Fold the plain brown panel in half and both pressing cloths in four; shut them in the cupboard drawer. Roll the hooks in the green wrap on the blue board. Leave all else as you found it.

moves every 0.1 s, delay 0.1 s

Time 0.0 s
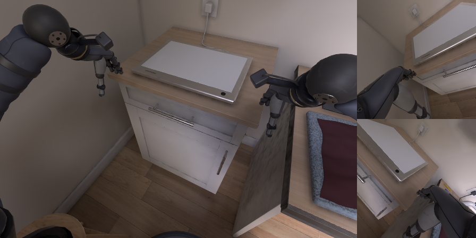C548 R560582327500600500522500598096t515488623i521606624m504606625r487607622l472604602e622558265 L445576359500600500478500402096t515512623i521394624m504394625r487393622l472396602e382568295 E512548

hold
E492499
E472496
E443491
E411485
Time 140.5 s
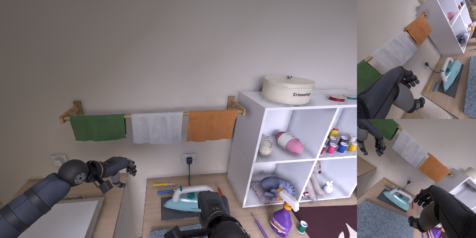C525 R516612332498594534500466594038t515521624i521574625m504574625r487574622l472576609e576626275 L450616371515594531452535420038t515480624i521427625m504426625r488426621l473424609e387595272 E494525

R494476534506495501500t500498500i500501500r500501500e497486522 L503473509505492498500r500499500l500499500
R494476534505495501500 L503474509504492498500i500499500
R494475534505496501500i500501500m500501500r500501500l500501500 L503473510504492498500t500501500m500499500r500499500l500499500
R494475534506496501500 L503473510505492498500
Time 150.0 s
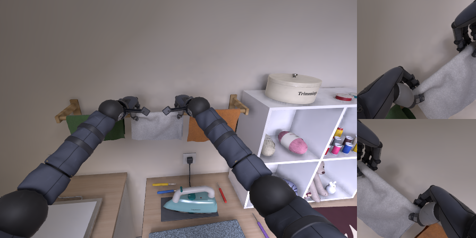C526 R499576420485582555478443579012t516528627i521558627m504552628r487554623l472551609e552578305 L453576416504582557495557418013t516473626i521443626m504447627r487449623l472450610e421575292 E494525

R504481479i499490497 L501481479t499483496
R504480478 L501480478
R503478477 L503478477i500507498
R496475476 L512476477
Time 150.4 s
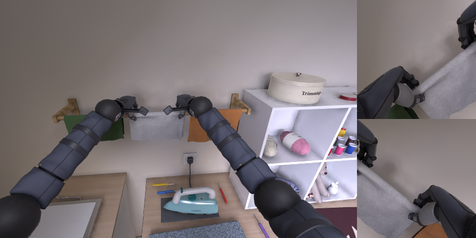C527 R502576416486583554480445581010t518530626i522558627m503552628r487554623l472551609e556580300 L451576412502583556497556417011t518472626i521444626m503447627r487450623l472450610e418576286 E494525

R495473475 L513474477
R495471475 L515472476
R495470474 L517471475
R494468473l499497499 L519469474
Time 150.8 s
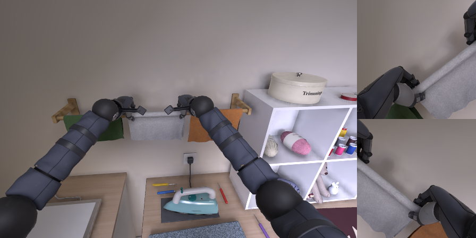C527 R503577415487584552480446582009t519532626i522559628m503554628r487553623l474553610e557580299 L449576410501584554499554416010t520470626i522443627m503447627r487449623l474448610e417576284 E494525

R490465471r501497499 L520468473t495486496
hold
Rl499496499
hold
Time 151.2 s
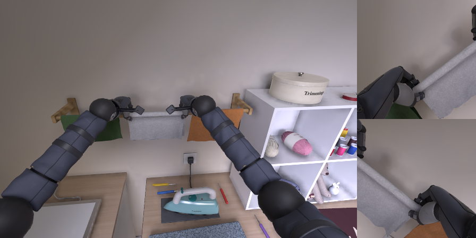C527 R505578414489586550481448584006t520535625i523561628m503552627r487553622l474556610e559581297 L447577408500585553500553415007t521467625i522442627m503449626r487449623l474446611e416577283 E494525

R482459469
R474455467511493502500 L536463473510509501500
R473455467
L536463472
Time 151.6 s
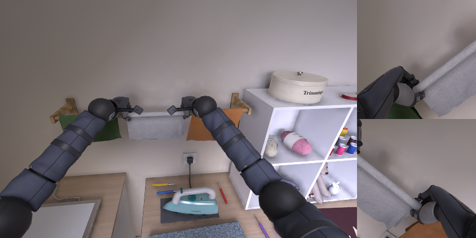C527 R507579413490586549482450584001t518539624i523562628m503550626r487551622l474558611e558581297 L445577408499585552501552415006t521467625i522443627m503450625r487449623l474445611e415577282 E494525

hold
hold
R474455466512492502500
hold
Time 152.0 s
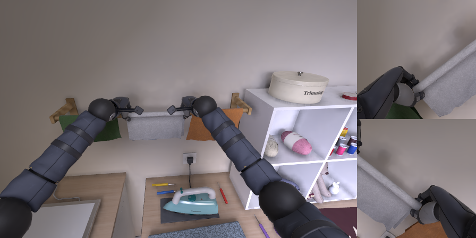C527 R507579413490586549483450585001t517539624i523562628m503550626r487551622l473558611e558581296 L445577408498585552501552415006t521467625i522442627m503450625r487449623l474445611e414577282 E494525

hold
hold
hold
L537462471
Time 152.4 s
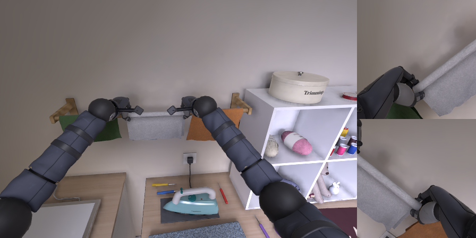C527 R507579413490586550482449584001t518539624i523562628m503550626r487551622l473558611e558581296 L445577407498585552501552415005t521466625i522442627m503450625r487449623l474445611e414577281 E494525

hold
hold
hold
hold
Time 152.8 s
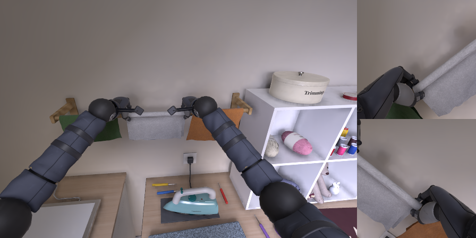C527 R507579413490586550482449584000t517540624i523562628m504547625r488551622l473558611e559582296 L445577407498585552501552415005t521466625i522442627m503450625r487449623l474445611e415577281 E494525

R472454465
hold
hold
L537462471
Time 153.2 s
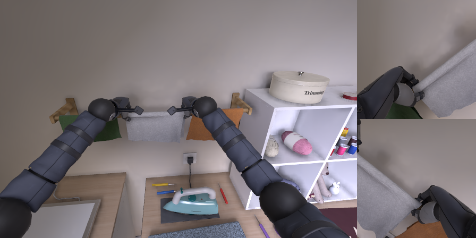C527 R507579413490586550482449584000t516542623i523562628m504547625r488550622l473558611e559582296 L445578407498585552501552415005t521466625i522442627m503450625r487449623l474445611e414577281 E494525

hold
hold
hold
hold
